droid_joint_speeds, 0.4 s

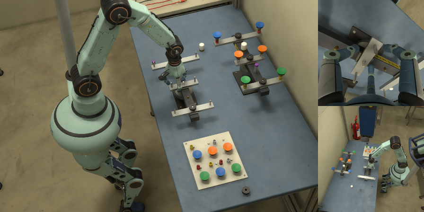R joints -5 18 124 0 31 -86, 379 34 109, 0 1 -100, -1 100 1, 64, tips 0 -40 146, 35 20 147, -34 20 146. Torso joints 287. Base. Camera 132 -1267 1597, 7 62 -78, 97 -23 -9

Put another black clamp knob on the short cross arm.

[0.00, -0.24, -0.06, 0.00, 0.31, 0.00, 0.56, 0.000, 0.000, 0.000, 0.000, 0.000, 0.000, 0.000, 0.000, 0.000, 0.000, 0.000, 0.000, 0.000]
